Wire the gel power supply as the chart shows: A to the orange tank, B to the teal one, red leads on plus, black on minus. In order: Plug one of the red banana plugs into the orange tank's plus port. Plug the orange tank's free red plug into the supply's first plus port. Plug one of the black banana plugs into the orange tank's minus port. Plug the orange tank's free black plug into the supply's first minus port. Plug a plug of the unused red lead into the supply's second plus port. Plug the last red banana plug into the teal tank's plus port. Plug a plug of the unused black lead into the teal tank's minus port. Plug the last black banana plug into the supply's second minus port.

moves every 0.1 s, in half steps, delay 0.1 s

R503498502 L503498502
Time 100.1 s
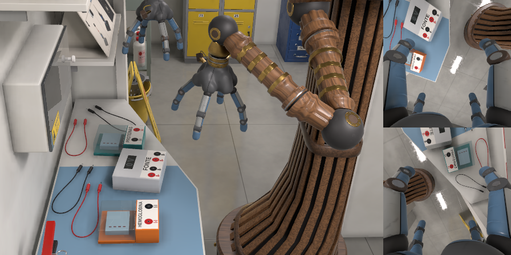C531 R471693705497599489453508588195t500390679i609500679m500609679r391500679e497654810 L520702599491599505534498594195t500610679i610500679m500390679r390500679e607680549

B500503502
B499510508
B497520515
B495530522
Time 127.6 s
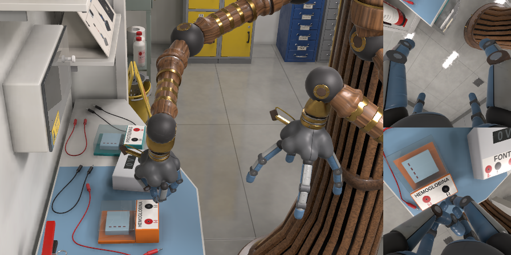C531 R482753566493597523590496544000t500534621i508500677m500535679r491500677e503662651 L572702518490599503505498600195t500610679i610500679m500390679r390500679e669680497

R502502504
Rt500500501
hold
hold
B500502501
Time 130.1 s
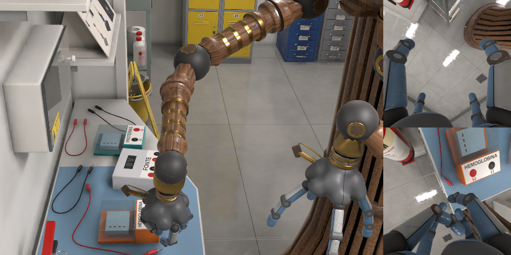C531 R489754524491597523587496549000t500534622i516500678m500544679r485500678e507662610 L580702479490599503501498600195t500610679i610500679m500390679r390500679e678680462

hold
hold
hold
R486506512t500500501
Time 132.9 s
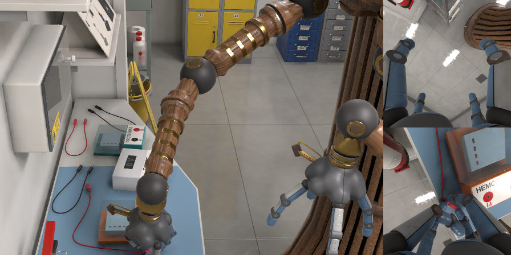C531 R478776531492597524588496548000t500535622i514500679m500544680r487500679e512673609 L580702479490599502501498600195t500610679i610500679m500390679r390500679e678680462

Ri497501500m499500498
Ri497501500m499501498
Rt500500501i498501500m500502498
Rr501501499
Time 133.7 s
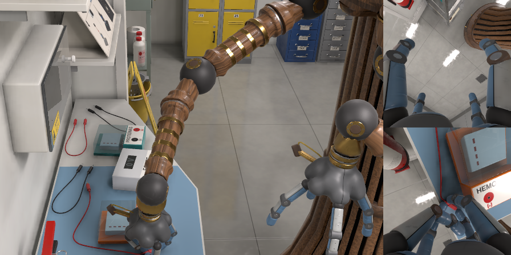C531 R477776531492597523588496548000t500535622i512500679m500546678r488500679e512673609 L580702479490599502501498600195t500610679i610500679m500390679r390500679e678680462

Ri488499493m500497502
Ri488499493m499497501r511499494
hold
Rt500500501i489499494m499499499r510500495
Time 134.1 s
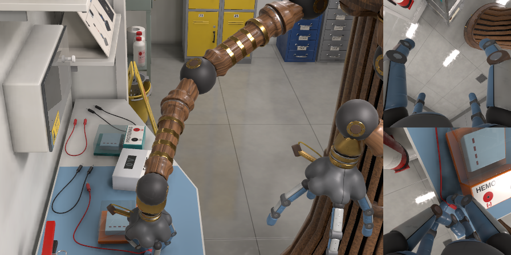C531 R478776531492597524588496548000t500535621i511500678m500544680r490500678e512673609 L580702479490599502501498600195t500610679i610500679m500390679r390500679e678680462

hold
hold
Ri491501496m500501499r508501496
Ri491502496m499502499r511502494
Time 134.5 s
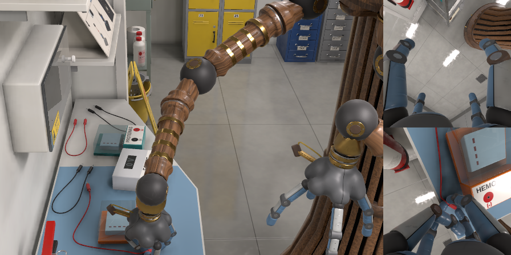C531 R477776531492597524588496548000t500535622i511499678m500544679r490499678e512673609 L580702479490599502501498600195t500610679i610500679m500390679r390500679e678680462

Rt500500499i490502495r512502493
Ri488502494r513502492
Ri487501492m499500501
Ri487500492m500499501r513500492
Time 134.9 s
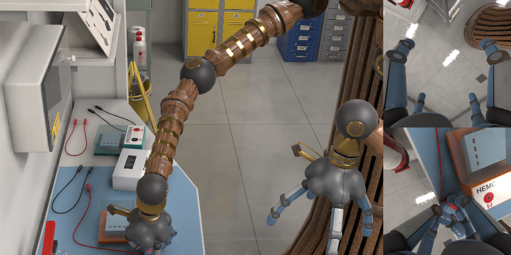C531 R477776531492597523588496548000t500535621i511501679m500546678r490501678e512673609 L580702479490599502501498600195t500610679i610500679m500390679r390500679e678680462

R503494502
R504488501t500500501i490498494m501498500r508498495e502490491
R504478498i487497493r511497493e499484492
R504468495i487497492m500499500r513497492
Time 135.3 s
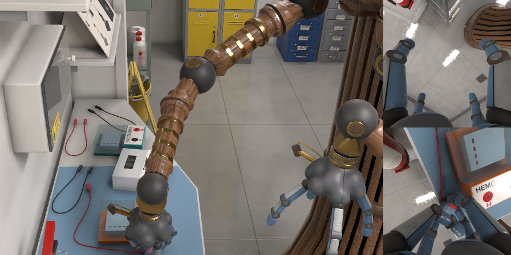C531 R478774530491597523588496548000t500535621i511500679m500545679r490500678e511671610 L580702479490599502501498600195t500610679i610500679m500390679r390500679e678680462

R505454496497500500500
R507444498495498504500t500500499i487500492r513500492
R508446506487494508500i487502492r513502492
R511454513479488512500
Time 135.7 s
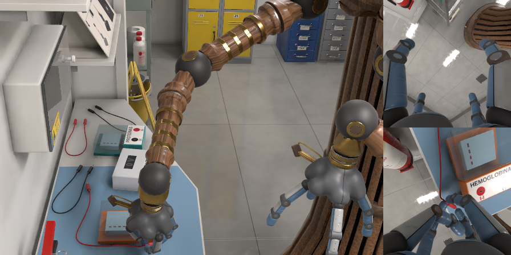C531 R478766529490597521587499549000t500535621i511498678m500544679r490498678e507668613 L580702479490599502501498600195t500610679i610500679m500390679r390500679e678680462

R510458517476486512500e455484581
R511458518475486511500
R512458528472484514500
R515460541470484518500
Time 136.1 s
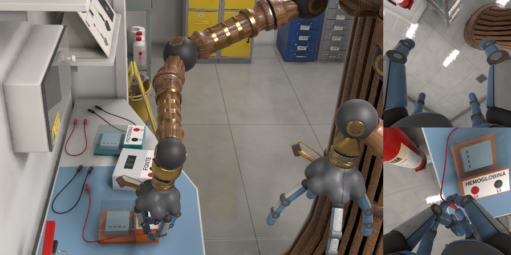C531 R480755531477597500580519556000t500535621i511500678m500544679r490500678e495664637 L580702479490599502501498600195t500610679i610500679m500390679r390500679e678680462

R516462549467482521500
R515468561465480524500e479494631
R517474572463478527500e489498643
R519482576462478529500e506520651
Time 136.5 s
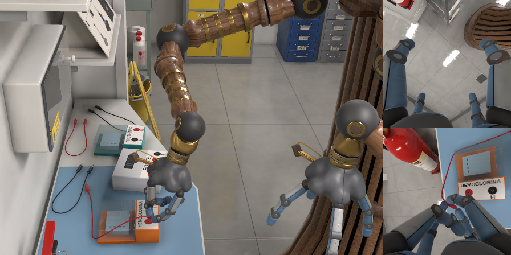C531 R483747542463588472566547559000t500535621i511500678m500544679r490500678e491664667 L580702479490599503501498600195t500610679i610500679m500390679r390500679e678680462

R517492575462478529500
R516500573464480528500
R514504569466482530500
R514510562468484526500
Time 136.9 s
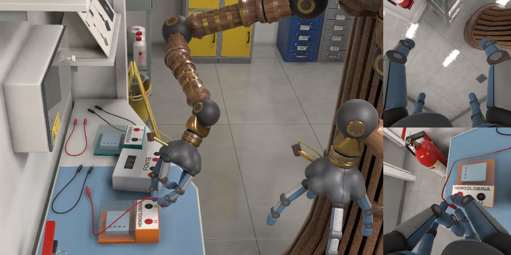C531 R486745555453570447547571552000t500535621i511500678m500544679r490500678e496671691 L580702480490599502501498600195t500610679i610500679m500390679r390500679e678680462

R512514551480490517500
R509516539491496508500
R502514521
R498508509
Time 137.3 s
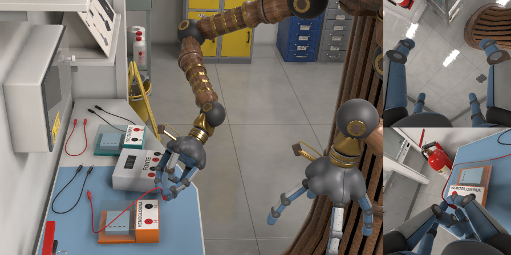C531 R488747566449554433532584544000t500535621i511500678m500544679r490500678e508681712 L581702480490599502501498600195t500610679i610500679m500390679r390500679e678680462

hold
hold
hold
Rt500500501i491500496m500495500r507501497
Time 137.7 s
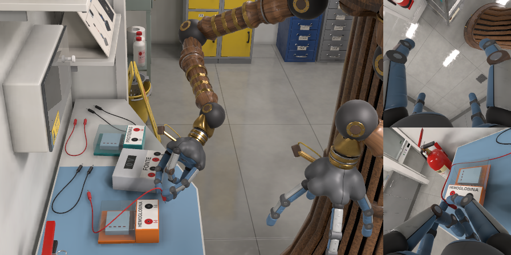C531 R488748566449554433532584544000t500535621i511500678m500544679r490500678e508681712 L580702479490599502501498600195t500610679i610500679m500390679r390500679e678680462

Ri489501494r510501495
Rm500494500r511501494
Ri487501492m500494499r513501492
Ri487500492m500494499
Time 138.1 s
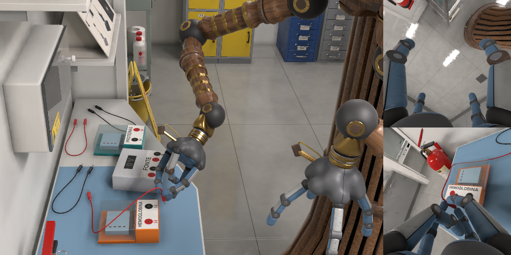C531 R488748566449554433533584544000t500535622i511501679m500540679r490500678e508681712 L580702479490599502501498600195t500610679i610500679m500390679r390500679e678680462

Rt500499499
hold
hold
hold
hold
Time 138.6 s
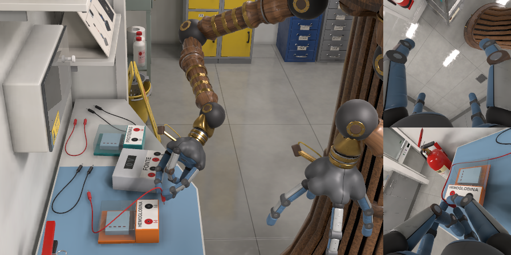C531 R488748566449554433533584544000t500534621i511500679m500537679r490500678e508681712 L580702479490599502501498600195t500610679i610500679m500390679r390500679e678680462

R485500479
R468500459
R462502450e478498449
R464504454502500501500e481500451
